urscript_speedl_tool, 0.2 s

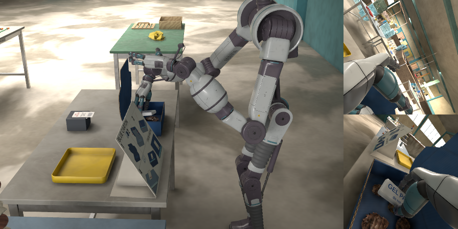R -176 855 2079, -12 99 -8, -44 -13 -89, 53, tips 22 21 153, 33 94 155, 9 95 154. L -140 490 1955, -42 -11 90, 91 -8 42, 119, tips 21 14 152, 30 -130 154, 6 -130 154. Base. Camera 942, 0 39 92, 100 1 0

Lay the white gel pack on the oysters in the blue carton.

speedl(in_tool([0.006, -0.010, 0.059, 0.04, -0.31, -0.62]), a=5) # right
rq_move(173) # right
set_thumb([0.000, 0.000, 0.000]) # right
set_index([0.000, 0.000, 0.000]) # right
set_middle([0.000, 0.000, 0.000]) # right
speedl(in_tool([0.000, 0.000, 0.000, 0.00, 0.00, 0.00]), a=5) # left
rq_move(0) # left
set_thumb([0.000, 0.000, 0.000]) # left
set_index([0.000, 0.000, 0.000]) # left
set_middle([0.000, 0.000, 0.000]) # left
set_base([0.000, 0.000, 0.00])
